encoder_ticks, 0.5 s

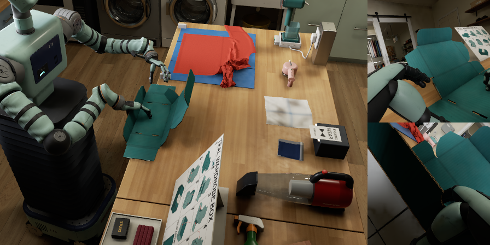R joints 59 26 -70 109 38 -87 95, 448 58 902, 21 10 -97, 87 42 24, 81, tips 13 -8 104, 18 84 105, 3 86 104. L joints 3 43 5 115 96 -51 15, 458 256 971, 24 -68 -69, -90 12 -43, 72, tips 12 3 104, 18 -82 106, 3 -82 105. Torso joints 276. Base. Camera 1010 -1021 1966, -23 70 -67, 94 33 2
2721,2343,1247,3292,2476,1057,3123,81,13,-8,104,18,84,105,3,86,104,2081,2534,2104,3351,3140,1467,2214,72,12,3,104,18,-82,106,3,-82,105,276,0,0,2048

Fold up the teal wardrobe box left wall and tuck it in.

2730,2337,1248,3264,2498,1073,3108,39,13,22,107,18,64,107,3,73,105,1990,2422,2126,3422,3206,1486,1975,73,12,3,104,18,-83,105,3,-82,105,276,0,0,2048
